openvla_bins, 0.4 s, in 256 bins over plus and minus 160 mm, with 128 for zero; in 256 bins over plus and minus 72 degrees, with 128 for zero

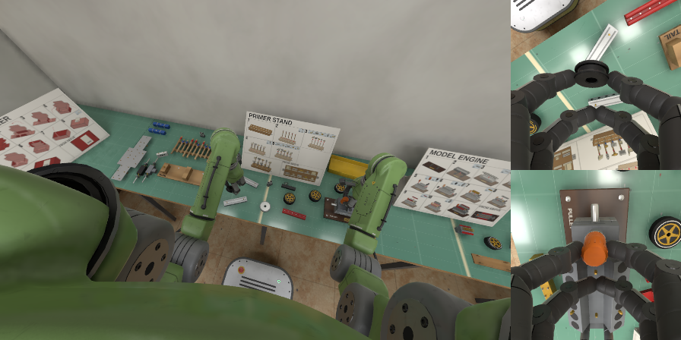R 394 127 771, -1 53 85, 25 -82 51, 16, tips 18 -16 146, 18 16 146, -18 6 143, -18 -6 143. L -88 56 739, -1 52 85, -70 -61 37, 26, tips 18 17 146, 18 -25 147, -18 -6 144, -18 7 144. Base. Camera 852, 0 -52 -85

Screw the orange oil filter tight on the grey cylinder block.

127 129 127 128 133 137 1 128 136 123 128 117 120 128 118 121 128 138 121 128 128 128 128 128 128 22 128 128 128 128 128 128 128 128 128 128 128 128 128 128 128
